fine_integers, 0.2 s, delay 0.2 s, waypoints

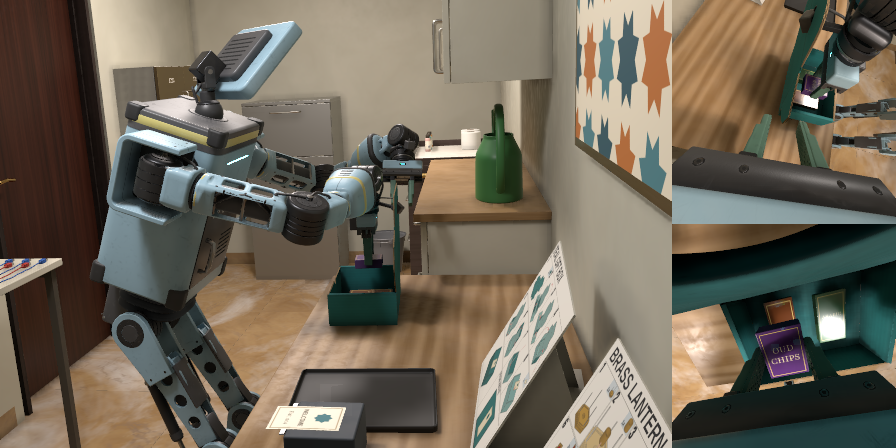R 459 70 123, 1 -1 -100, 7 -100 1, 53. L 534 233 241, 1 -64 -76, -100 -8 5, 36. Base. Camera 725 -1728 612, -19 96 -21, 98 18 -6
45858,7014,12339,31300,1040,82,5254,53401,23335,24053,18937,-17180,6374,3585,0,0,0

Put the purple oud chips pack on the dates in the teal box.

45880,6871,7267,31311,1037,68,4291,53457,23351,24092,18979,-17158,6333,3585,-1,-17,-7
